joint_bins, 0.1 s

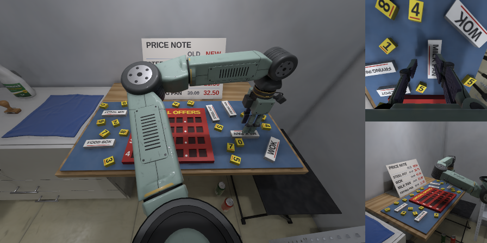R joints -28 109 80 107 69 93 4, 628 -224 59, 0 -1 -100, -100 -8 0, 42. Torso joints 580. Base. Head 4 46. Camera 237 6 460, 69 5 -72, 8 -100 0

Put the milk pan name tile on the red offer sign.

128 128 128 133 128 126 123 89 128 128 128 128 128 128
